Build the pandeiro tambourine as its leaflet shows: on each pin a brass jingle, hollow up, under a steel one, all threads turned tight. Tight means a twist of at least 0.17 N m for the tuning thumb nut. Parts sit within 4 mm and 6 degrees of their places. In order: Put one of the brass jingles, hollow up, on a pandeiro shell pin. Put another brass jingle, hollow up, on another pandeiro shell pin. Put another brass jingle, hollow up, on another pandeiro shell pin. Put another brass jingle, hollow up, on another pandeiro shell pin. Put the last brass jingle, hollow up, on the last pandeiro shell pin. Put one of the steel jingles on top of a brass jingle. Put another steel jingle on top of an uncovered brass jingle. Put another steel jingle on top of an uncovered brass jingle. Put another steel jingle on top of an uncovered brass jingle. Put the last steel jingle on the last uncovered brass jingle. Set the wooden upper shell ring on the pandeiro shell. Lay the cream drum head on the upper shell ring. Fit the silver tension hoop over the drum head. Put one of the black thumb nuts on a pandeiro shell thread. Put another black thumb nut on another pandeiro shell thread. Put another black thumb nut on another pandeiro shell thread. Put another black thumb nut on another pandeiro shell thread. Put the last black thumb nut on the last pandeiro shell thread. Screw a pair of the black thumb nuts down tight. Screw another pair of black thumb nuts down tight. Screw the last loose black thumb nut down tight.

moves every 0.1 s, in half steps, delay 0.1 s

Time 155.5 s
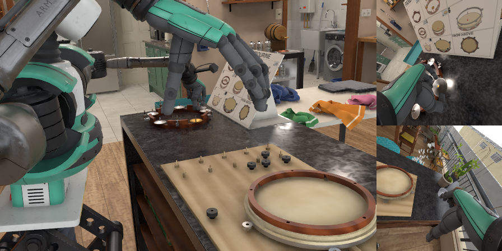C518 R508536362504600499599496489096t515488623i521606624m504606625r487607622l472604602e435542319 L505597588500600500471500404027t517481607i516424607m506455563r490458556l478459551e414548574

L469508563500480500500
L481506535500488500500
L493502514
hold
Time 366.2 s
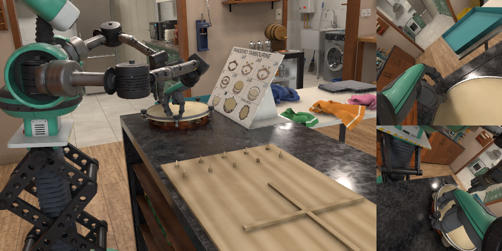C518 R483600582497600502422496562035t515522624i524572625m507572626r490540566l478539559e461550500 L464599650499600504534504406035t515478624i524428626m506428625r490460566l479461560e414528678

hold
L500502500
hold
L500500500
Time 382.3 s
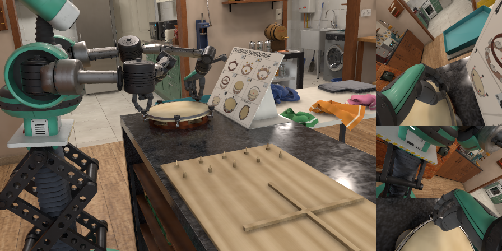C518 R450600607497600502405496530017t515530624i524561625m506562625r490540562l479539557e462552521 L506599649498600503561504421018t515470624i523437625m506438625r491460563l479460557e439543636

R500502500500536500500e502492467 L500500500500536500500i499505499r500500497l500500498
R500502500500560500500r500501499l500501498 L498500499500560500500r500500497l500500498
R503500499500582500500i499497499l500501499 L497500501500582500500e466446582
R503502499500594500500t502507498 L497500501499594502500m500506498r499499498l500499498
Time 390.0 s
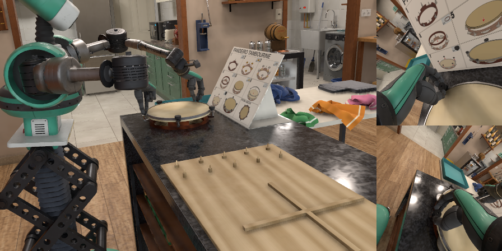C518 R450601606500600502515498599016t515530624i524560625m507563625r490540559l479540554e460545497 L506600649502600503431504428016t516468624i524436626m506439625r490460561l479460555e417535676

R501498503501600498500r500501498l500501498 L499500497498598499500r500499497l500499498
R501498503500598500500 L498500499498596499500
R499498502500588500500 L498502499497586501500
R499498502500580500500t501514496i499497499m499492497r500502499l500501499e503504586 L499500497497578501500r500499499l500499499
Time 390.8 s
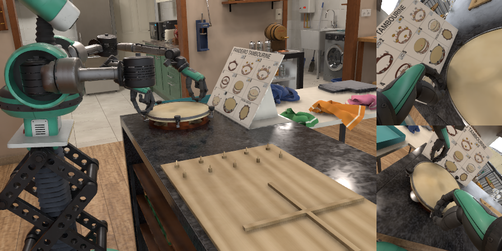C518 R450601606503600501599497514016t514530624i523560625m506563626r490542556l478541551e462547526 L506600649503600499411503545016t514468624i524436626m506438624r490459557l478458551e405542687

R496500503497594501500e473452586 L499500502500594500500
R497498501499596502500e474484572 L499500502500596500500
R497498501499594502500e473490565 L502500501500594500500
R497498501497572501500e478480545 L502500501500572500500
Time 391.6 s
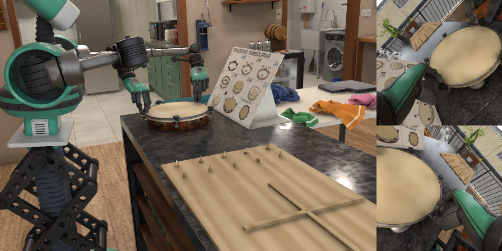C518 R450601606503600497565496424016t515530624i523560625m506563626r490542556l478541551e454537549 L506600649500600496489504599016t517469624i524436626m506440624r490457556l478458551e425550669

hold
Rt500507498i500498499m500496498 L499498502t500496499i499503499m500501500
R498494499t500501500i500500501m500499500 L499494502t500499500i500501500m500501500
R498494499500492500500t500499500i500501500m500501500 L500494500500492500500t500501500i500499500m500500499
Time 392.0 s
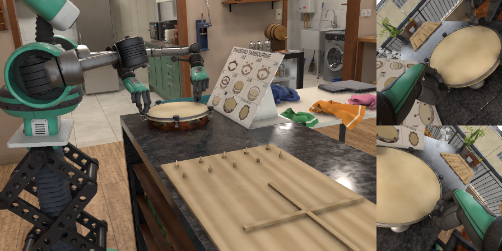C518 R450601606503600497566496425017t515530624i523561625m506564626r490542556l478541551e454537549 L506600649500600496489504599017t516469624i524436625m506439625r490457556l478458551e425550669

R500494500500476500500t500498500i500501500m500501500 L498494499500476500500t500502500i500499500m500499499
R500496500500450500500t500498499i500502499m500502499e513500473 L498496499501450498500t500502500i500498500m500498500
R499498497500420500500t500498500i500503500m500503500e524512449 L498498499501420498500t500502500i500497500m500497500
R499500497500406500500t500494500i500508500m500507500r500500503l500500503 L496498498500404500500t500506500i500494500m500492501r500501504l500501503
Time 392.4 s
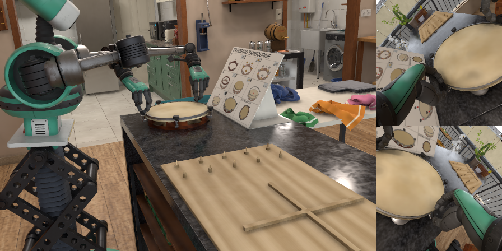C518 R450600606503600498584496445022t515527624i523563625m506565625r490542556l478541551e455536546 L506599649501600498463502593021t516472624i524434626m506437624r490457556l478458551e419550675

R501498498501408498500t500494500i500508500m500506500r500499504l500499503 L496498495498406499500t499506500m500492501
R501498498501412498500i500506500r500497504l501498506 L497498496499410497500r500502507l501502506
R499500497500414500500r500498505l500499504 L499500497499414497500m500497500l501500503
R501500498500418500500r500499505l500500503 L499498497498418499500r500499503l500500503
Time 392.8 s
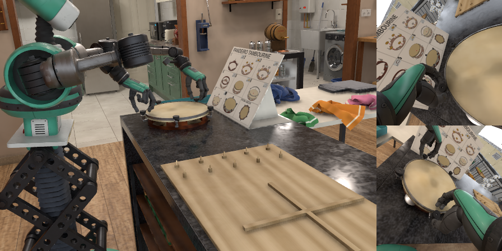C518 R450600606504600500599496511035t515522624i523571625m506572626r490540560l478539555e460534531 L506599649503600499412503547034t516478624i524428626m506429625r490459562l478460556e406546687

R503498499502418501500l500500502 L499500497500418500500m500499500r500500502l500500502
R504498497502412501500e498496408 L499500497500412500500r500500502
R502500496500408500500r500500502l501500502 L502498496500408500500
R502500496500408500500e491500417 L501500498502406501500l501500501
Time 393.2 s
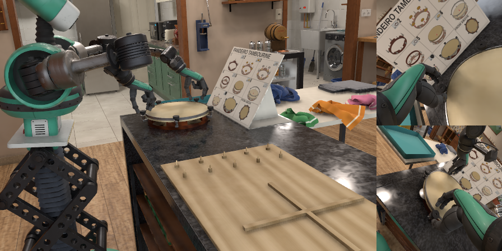C518 R450600606503600501573497568035t515521624i523571625m506572626r490540565l478539558e461533513 L505599649503600500401503486035t515478624i524428626m506428625r490459565l478460558e405541687

R502500496499408502500 L503496499502406501500r500501501
R503500499501414503500l500499501 L502498501502414501500
R502500501501424503500 L500502500502422501500l500501501
R504498502502430501500 L498502499502426501500
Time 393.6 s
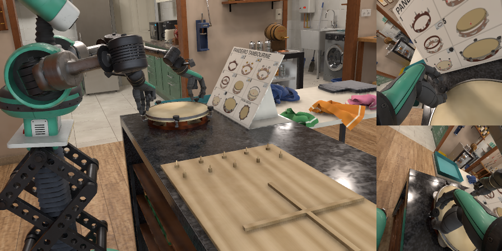C518 R450600606501600502516498599035t515521624i523571625m506572626r490540566l479539560e459533500 L506599649503600502430503429035t515478624i524428626m506428625r490460566l479460559e415540679

R504498502502430501500 L498500499501426503500
R502498501501426503500 L498500499501426503500
R500498500501420503500e512574525 L498502499501420503500e549508431
R500500500501410503500 L501500498501408503500
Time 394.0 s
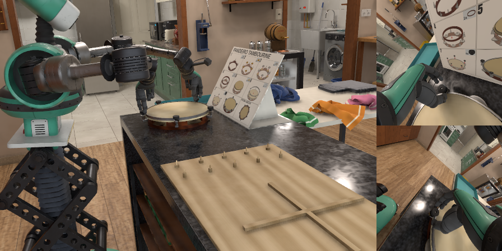C518 R450600606499600503463497593035t515521624i523571625m506572626r490540566l479539560e460540499 L506599649502600503477504403035t515478624i524428626m506428625r490460566l478461560e425542668

R500502500499404502500 L501500498499404502500e551514407
R499500502500414500500 L498502499499416502500
R497498501500428500500 L497500501501428503500e528508415
R497500501500438500500 L496500498501438503500e525500409
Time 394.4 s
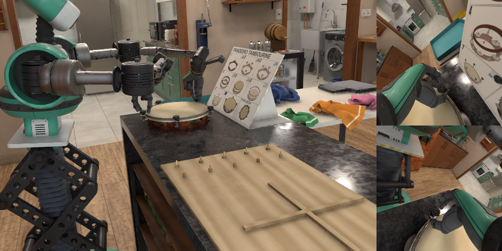C518 R450600606497600502414496552035t515521624i523571625m506572626r490540566l479539560e462551512 L506599649499600503541503409035t515478624i524428626m506428625r490460566l478461560e435545651

R498500499498460499500 L499496497500462500500
hold
hold
hold
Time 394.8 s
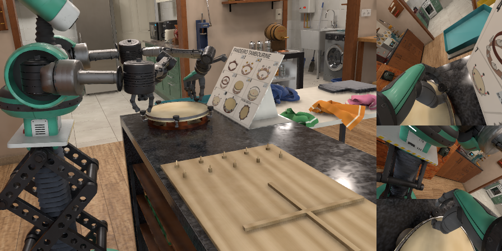C518 R450600605497600501405496530035t515521624i523571625m506572626r490540566l479539560e462552520 L506599648498600502561503421035t515478624i524428626m506428625r490460566l478461560e439545638

hold
hold
R497502501t500505501i500496501m500494500 L496502498t500495500i500507500m500505500
R494506499t500510501i500490501m500488500 L492504498t500490500i500511500m500511500
Rt500511500i500490500m500492500 L494504499t500498500i499502500m500501500
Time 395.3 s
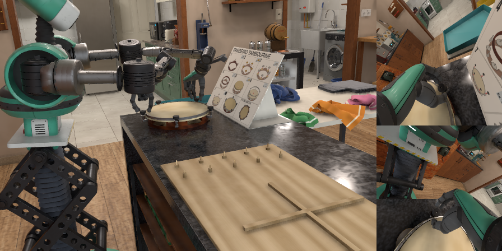C518 R450600606497600501405497530034t515522624i523571625m506571626r490540566l479539560e462552520 L505599648498600502561503421033t515477624i524430626m506429625r490460566l478461560e439545639

R498502499500504500500t500506499i500496499m500497499r500500499l500500499 L498500499500504500500t500493499i499503499m500503499r500500498l501499498
R500500500500518500500t501509497i500497498m500496498r500500497l501500498 L500500500500518500500t500502500m500504500r501500500l501500500
R500500500500538500500t501512496i499495498m500494497l501500497e501492464 L500498500500536500500t500498500i500504500m500503500
R500498500500564500500r500500497 L499498502500564500500t500493498i500505499m500503499r500499498l500500499e474470572
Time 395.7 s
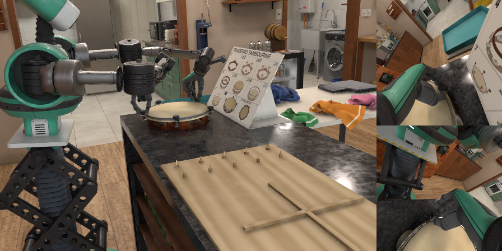C518 R449601606497600501407497536019t515529624i524563625m506564625r490540565l479539559e462552518 L505600648498600503556504417021t515471624i523435625m507436625r490460565l479461558e438545642

R500498500500588500500t501511497i499494499m500493498r500500497l501500497 L499498502500588500500t501490497i499506498m500503498r500500497l500500497
R502498501503598499500t501512497i499493498r500500497 L497500501500598500500t501489497i499506498m499504498l501500497e453464590
R502498501503600499500r500500497l501500497e488444434 L496500498500598500500t500489497i499506498m499504498r500500497l501499497
R502498501503590499500m499493497r500500497e487424457 L498498499500590500500
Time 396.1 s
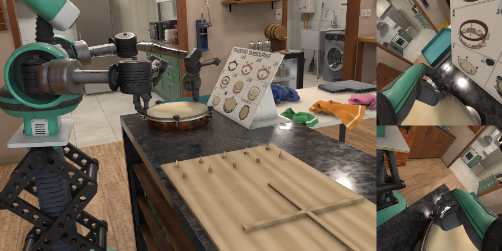C518 R449601606498600502442497581017t515531624i524563625m507563625r491540561l480539556e462548504 L505600649500600504501504400018t516470624i523437625m506438624r491460563l479461557e431538659

R502498501502578501500l500500498 L498498499498578499500t499489497i499508498m500505499r499500497l500500498
R502498501500572500500e492452493 L500500500498572499500i499509498r499500497l500500498
R500500500500574500500t501513496r499501498l500501499e500502496 L500498500499574502500
R502500501500578500500e508546507 L500498500500578500500m500505498r500499497l500499498
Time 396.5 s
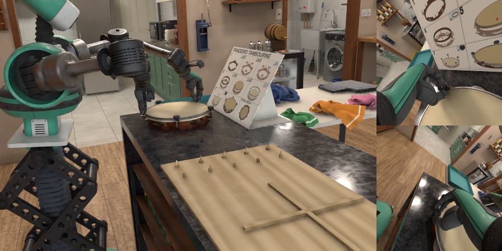C518 R449601606500600503499497600017t516530624i524563625m506562625r491539559l479539553e459534498 L505600649502600503443504418017t516469623i524437625m506438625r490460560l479460554e420535673

R504498500500586500500 L500500500498582499500
R504498502501596498500m500495498r500501499l500501499 L500500500497592501500e443506546
R501498503501600498500 L500500500498598499500r500499499l500499499
R500498504501592498500 L500500500498592499500
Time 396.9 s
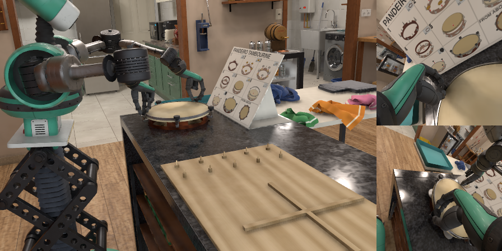C518 R449601606501600502558498581017t516530624i524562625m506561625r490540557l479540552e461541504 L505600649502600502406503466017t515469623i524437626m506437625r490459557l479459552e409536684

R500498504500582500500r500502499l500501499e503496586 L500500500498582499500
R501498503500578500500 L502498501498578499500r500499499
R500498500498578499500e493500583 L502498501498576499500
R499500502497576501500e489488583 L503498499498576499500e517550494
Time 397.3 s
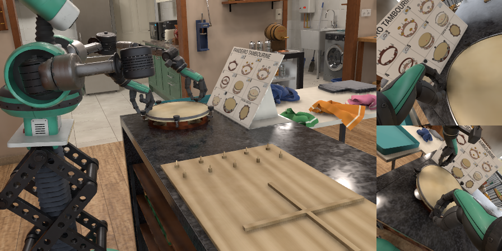C518 R450601606503600502595497531017t515529624i524561625m506561625r490542556l478541551e462541521 L505600649503600500404503529017t514469623i524438625m506437625r490458556l478459551e404539687

R498498504497582501500e478458586 L502498501500582500500e535562483
R499498502497592501500e475474582 L501500503500592500500
R499498502497598501500 L501498503498596499500
R497498501499596502500e476508564 L502498501500596500500
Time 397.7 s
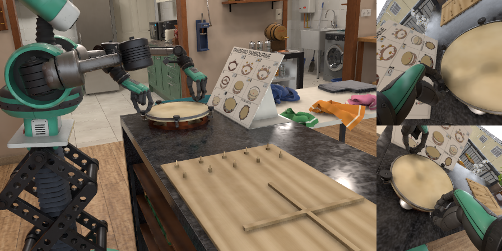C518 R450601606503600499595497470017t514530624i524562625m506562625r490543556l478541551e458537539 L505600649502600498439503579017t515470624i524438625m506437625r490458556l478458551e410549683

R498500499499578502500e477486549 L503500499500580500500
R498498499499542502500 L501498498500542500500
L499498497502512501500
R496498498500502500500 L498498499
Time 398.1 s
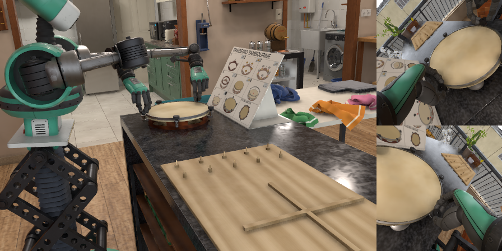C518 R450601607502600497566497425017t515530624i524562625m506562625r490543556l478541551e454537548 L506600649500600495488505599017t515470624i524438625m506438625r490458556l478458551e424551670

hold
R498498499
hold
Rt501508498i499497499m500497499 Lt500493498i499505498m500503499
R500494500t500501500i500499500m500499500e498488499 L500494500t500499500i500501500m500501500
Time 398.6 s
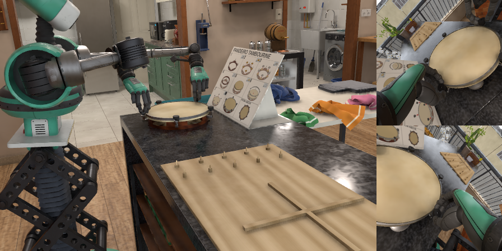C518 R450601606502600497565497424017t515530624i524562625m506562625r490543556l478541551e454537548 L506600649500600496489504599017t515470624i524438625m506438625r490458556l478458551e425551669

R500492500500494500500t500499500i500501500m500501500 L500492500500494500500t500501500i500499500m500499500
R498494499500478500500t500499500i500501500m500502500 L498494499500478500500t500501500i500499500m500498500
R498498499500456500500t500498500i500502500e512502475 L497498501501456498500t500502500i500498500
R498498499500426500500t500498500i500503500m500503500e520516459 L497498501501426498500t500502500i500497500m500497500
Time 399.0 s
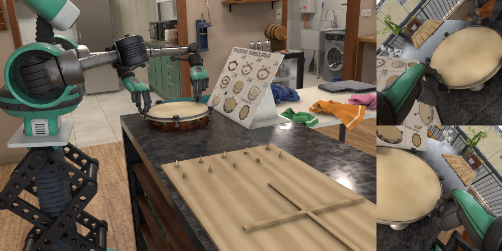C518 R450600606502600498571497429020t515528624i524564625m506563625r490543556l478541551e454535548 L506599649500600496482503598021t515472624i524437626m506436625r490458556l478458551e423551672

R499500497500408500500t500494500i500507500m500507500r500499502l500499501e525506438 L496498498500406500500t500506500i500492500m500493500r500501502l500501501
R499500497501406498500m500507500r500499504l500499503 L496500495498404499500t500505500r500501504l501503503
R501496498501410498500r500497505l501497504 L497496496499410497500i500495500l501502505
R499498497501416498500i500502500r500499506l501499505 L497500496498416499500r500501506e462466523
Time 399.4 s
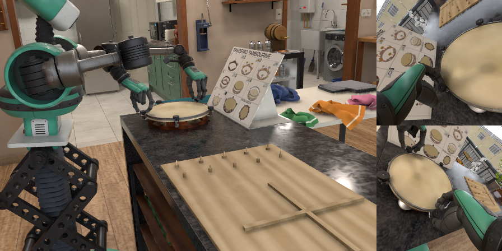C518 R450600607503600499599497483032t515523624i524570625m506570625r490542558l478541552e459536536 L506599649502600498428502569032t515477624i524430626m506430625r490459558l478460552e408548685

R499500497501420498500 L499498497498420499500m500499500
R501500498500422500500r499501503l500500503 L499500497500422500500r500501505l500500502
R502500496500418500500r500500502e501494411 L499500497500418500500r500500502
R502500496500414500500r500500502l500500502 L501498498500412500500r500500502l500500502e524504486
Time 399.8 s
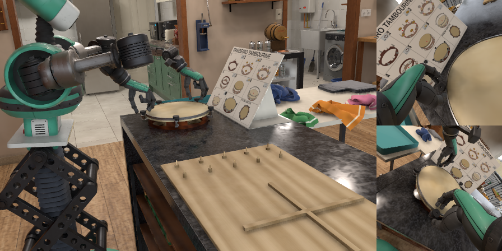C518 R449600606503600501590496543035t515522624i524572625m506572625r490541564l479539557e461533519 L505599649503600499401503516035t515478624i524428626m506428625r490460564l479461557e403542688

R502498496500410500500 L501498498502408501500l500500502
R501502498499408502500e489498432 L499502497502406501500
R503500499501412503500l500500501 L501498498503410499500
R503498499501422503500 L500500500502420501500
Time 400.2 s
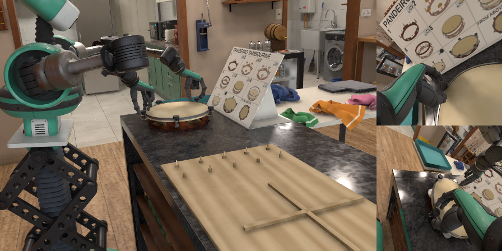C518 R449600606502600502544497590035t515522624i524572625m506572625r490541566l479539559e460532503 L505599648503600501413503452035t515478624i524428626m506428625r490460566l478461559e411542683

R503498499501428503500 L500500500501426503500e553498449
R502500501501430503500 L500500500501428503500e554492443
R502500501501430503500e510554508 L498500499501428503500
R500500500501428503500e512580516 L498500499501426503500
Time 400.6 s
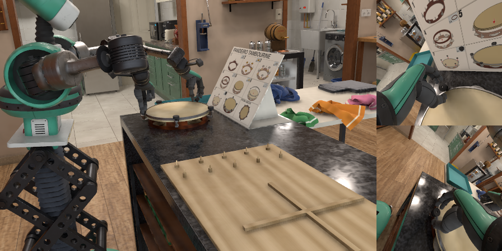C518 R449600606500600503489497599035t515522624i524572625m506572625r490541566l478539560e459534499 L505599649502600503452503412035t515478624i524428626m506428625r490460566l478461559e422541673

R500500500499416502500 L500500500501416503500
R500500500500404500500 L499500497501404503500e551510412
R499498502502406501500 L496502498501406503500e547500407
R497500501500416500500 L498498499500416500500
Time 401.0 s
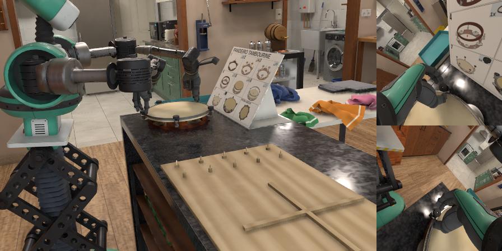C518 R449600605498600502433497575035t515522624i524572625m506572625r490541566l478539560e462548506 L505599648500600503513503401035t515478624i524428626m506428625r490460566l478461559e432543658

R497500501498424499500 L498498499500426500500e529508411
R497498501498452499500 L498500499500454500500
R500498500498482499500
hold
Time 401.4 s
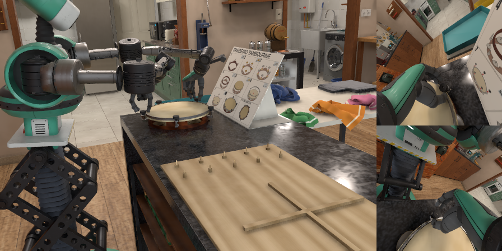C518 R449600606496600502405496531035t515522624i524572625m506572625r490541566l478539560e462551519 L505599648498600503560503420035t515478624i524428626m506428625r490460566l478461559e438544641

R500500500
Rt500502500i500498500m501498500 L500500500500500500500t500499500i500503499m500502500
R500504500t500508500i500493500m501492500 L502502501t500493500i500509499m500507500
R500506500t500509500i500491500m500492500 L503504499t500489500i500511500m500511500
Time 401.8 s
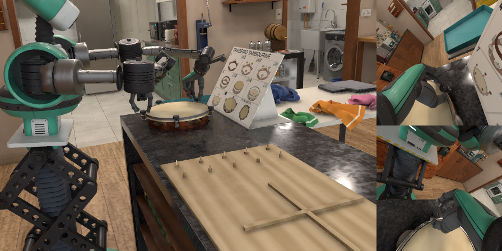C518 R449600606497600501405497530034t515522624i524571625m506571625r490541566l478539560e462551520 L505599648498600503561503421034t515478624i524429625m506428625r490460566l478461559e438544640

R500506500t501505499i500498499m500498499l500500499 Lt500498500i499500500m500501500
R500502500500504500500t501500500i500499500m500499500l501500500 L500500500500504500500t500501500i499500500m500501500
R500500500500518500500t500499500i500498500 L500500500500518500500t500501500i500501500m500501500
R500500500500534500500t500504499m500497500 L500500500500534500500t501494499i500505499m500505499r500500499
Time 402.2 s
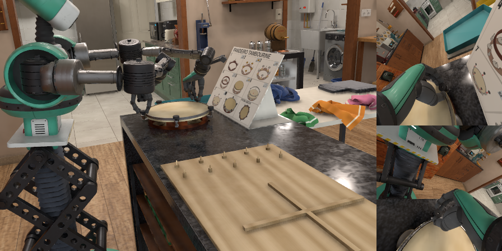C518 R449601606497600501405497531022t515529624i524566625m506566625r490541566l479539559e462552520 L505600648498600503560503420024t515473624i523434625m506434625r490460566l478461559e438545640

R502500501500558500500t501510497i499495499m500495498r500500497l500500497e501490444 L500500500500558500500t501489498i500507499m500506498r500500497l501499498e479470564
R502498501500582500500t501512497i499495499m499494498 L500498500500582500500t501489497m500505498
R503498499501596498500m499494498r500500497e493468418 L497498501500594500500t501491498r500500497l501500497
R503498499503600499500i499496498m499493497r500500497l501501498e488446430 L497498501500598500500t500490497i499507498r500500497l500500498
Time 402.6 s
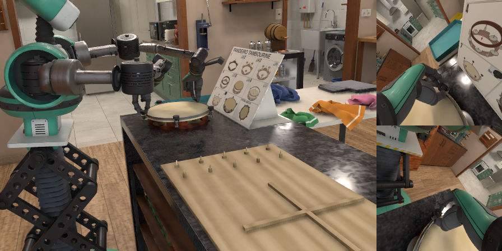C518 R449601606498600501426497567017t516532623i524562625m507565625r490541563l479539557e462550509 L506600648499600504523504403017t515470624i524437625m506438624r490460564l479460558e434539653

R502498501503592499500i499495498l501501498e488428452 L498498499500590500500t500489497m500504499l500500498
R502498501503578499500r500500497l501501498 L498500499499578502500r500500497l500500498
R502498501502570501500t499511497i499494499m500492498r500500497l500500498 L498500499499570502500t500488497i498510497m500506498l500499498
R500498500500572500500l500500498e496484498 L498498499498572499500t499489497r500500497l500499498e451492555
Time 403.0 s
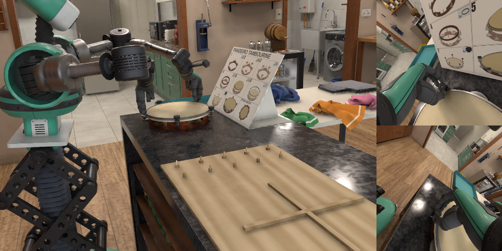C518 R449601606500600503483497598016t516532624i523562625m506564625r490541560l479540555e460537499 L505600649501600504458504409016t516469624i525436626m506438625r491460561l479460555e424535669

R500498500500576500500m500493498r499501497l500500498e505536503 L499498497498576499500
R502498501503582499500 L499500497498580499500r499499498l500499498
R504498500503592499500 L499500497497590501500
R503498504501600498500i500496498r500501499l500501499 L498500499499598502500
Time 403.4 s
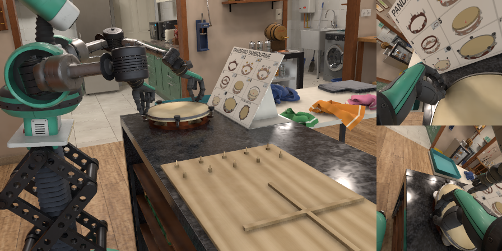C518 R449601606501600503538497593016t515531624i523561625m506564625r490541557l479540552e460539500 L506600649503600502416504446016t515468624i525436626m506438625r490460558l479459553e413534680

R502498505500594500500 L500500500498592499500m500507497r500499499l500500499e459508530
R501498503500582500500 L500500500498582499500
R499498502498576499500t501514496i500499500r500501499l500501499e499494589 L500498500498576499500
R499498502498576499500 L501498498498576499500t502489497r500498499
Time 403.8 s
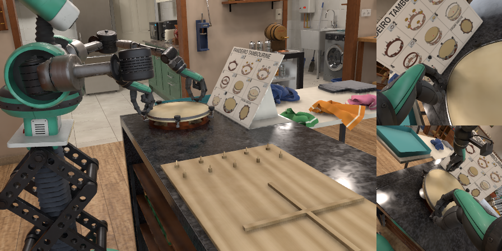C518 R450601606502600502587497549016t514530624i524559624m506563625r490542556l478541551e462542515 L506600649503600501401503510016t514468624i524437626m506438625r490459556l478458551e405537687

R499498502498576499500e491502579 L501498498498576499500
R499500502497580501500e482484582 L503498499497578501500e526558487
R498500504499588502500e475466587 L502498501499588502500
R497500501497594501500 L498502504500596500500
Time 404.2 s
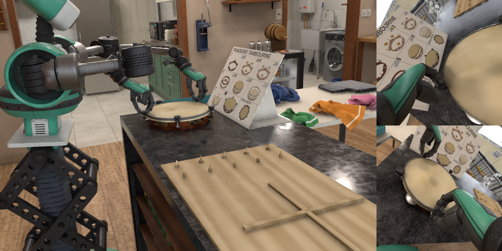C518 R450601606503600500600497493016t514531624i524560624m506564626r490543556l478542551e460540532 L506600649503600498422503562016t515469624i524437625m506439625r490457556l478459551e407545686

R497498501497594501500t503512496e476504569 L502498501499594497500
R497500501499588502500e475482554 L503498499500588500500
R497498501499558502500t503511497i499497499m500491497 L500498500500558500500
R497498501499524502500 L500498500500524500500
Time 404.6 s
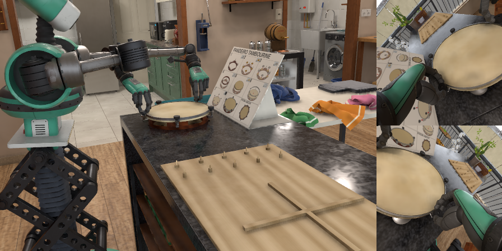C518 R450601606503600498573496432016t515532623i524561625m506565626r490543556l478542551e455538547 L506600649500600496479504598016t516469624i524437625m506439625r490457556l478459551e422551673

Rt501509498m499492497
Rt500507498i499498499m499494497 L499498502503500499500
hold
Rt500509497m500493497
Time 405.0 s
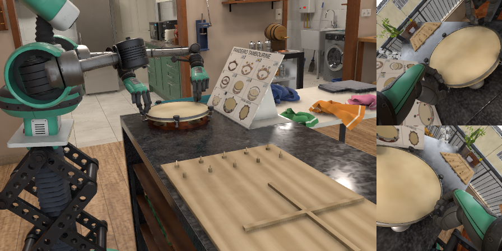C518 R450601607502600497565496424016t516532624i524561625m506564626r490543556l478542551e454538549 L506600649500600496489504599016t516469624i524437625m506439625r490457556l478459551e425551669

Rt500506498i500498500m500495498 Lt500489497i498508498m500504499
R498496499t500503499i500499500m500498499e498492504 L500496500t500496499i499503499m500502499
R498494499t500499500i500501500m500501500e499486497 L500492500t500501500i500499500m500499500
R498494499500486500500t500499500m500501500 L500492500500486500500t500501500
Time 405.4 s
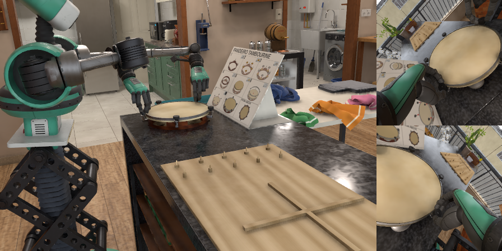C518 R450601607502600497566496425017t516531624i524562625m506565625r490543556l478542551e454537549 L506600649500600497489503599017t516469624i524437626m506439625r490457556l478459551e425551669

R498494499500470500500t500498500i500502500m500502500e507496483 L498494499500468500500t500502500i500499500m500499500
R498498499501442498500t500498500i500502500m500502500e516506468 L496498500500440500500t500502500i500499500m500498500
R499498497501414498500t500495500i500505500m500504500e526510441 L497500501500414500500t500504500i500495500m500495500
R499498497500404500500t500494500i500506500m500505500r500497503l500499501 L496498498498404499500t500506500i500493499m500492500r500501502l500501501
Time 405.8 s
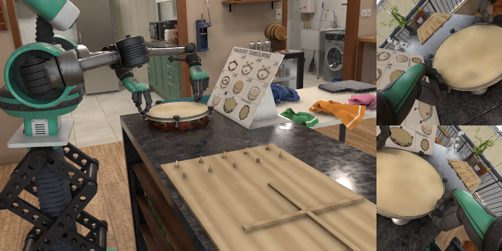C518 R450600607503600498582497442022t516529624i524564625m506567625r490543556l478542551e456536545 L506599649501600497465503594021t516472624i525435626m506437625r490457556l478459551e418550677

R501498498500408500500i500506501r500498506l501498505 L498498495498408499500t499505500i499495499m500493500r500502506l501502505
R501498498501414498500t499497501r500499504l500498504 L498500495498414499500r500502504l501501504
R502500496501418498500r500500507l501498506 L497500496501418498500m500498500r500501506l500501503
R501500498500420500500t500499500i500501500 L499500497500420500500t500501500r500501505l500500502
